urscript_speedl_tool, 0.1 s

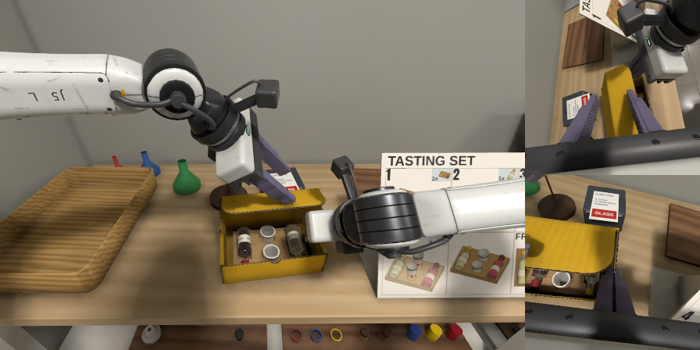R 126 393 377, -6 75 66, 99 -1 11, 2. L 41 267 369, 54 77 34, 9 35 -93, 54. Base. Camera 501, 0 56 83, 100 0 0

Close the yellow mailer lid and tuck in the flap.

speedl(in_tool([0.003, 0.000, -0.005, 0.00, -0.03, -0.01]), a=5) # right
rq_move(229) # right
speedl(in_tool([0.000, 0.000, 0.000, 0.00, 0.00, 0.00]), a=5) # left
rq_move(147) # left
set_base([0.000, 0.000, 0.00])
